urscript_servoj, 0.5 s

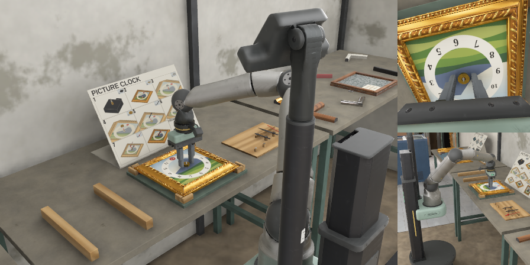R joints 64 44 79 104 -46 72 35, 514 -86 48, 0 0 -100, 13 99 0, 32. Torso joints 338. Base. Camera -457 782 764, 65 -63 -42, -70 -71 -3
servoj([1.1176, 0.7645, 1.3714, 1.8152, -0.7959, 1.2555, 0.6121])
rq_move(182)
set_torso([0.338])
set_base([0.000, 0.000, 0.0000])

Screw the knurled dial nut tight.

servoj([1.1446, 0.9562, 1.5503, 1.8126, -0.9712, 1.4126, -0.3552])
